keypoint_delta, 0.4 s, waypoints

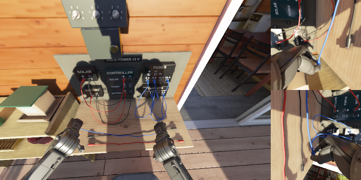R 167 584 244, 61 72 34, -49 0 87, 2, tips 13 30 104, 13 50 105, 6 38 52, -9 36 47, -18 35 43. L -350 556 244, -67 72 18, -26 0 -97, 2, tips 14 -30 104, 13 -50 106, 6 -38 52, -9 -36 47, -19 -35 42. Base. Camera 654, 0 71 70, 100 0 0

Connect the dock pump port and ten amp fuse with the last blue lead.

R520437512464499555459499539t502521491i504480491m500499501r500500500l501499500 L554420523519501559527500545t502480491i504522490m500500500r500500500l500500500 B500500500
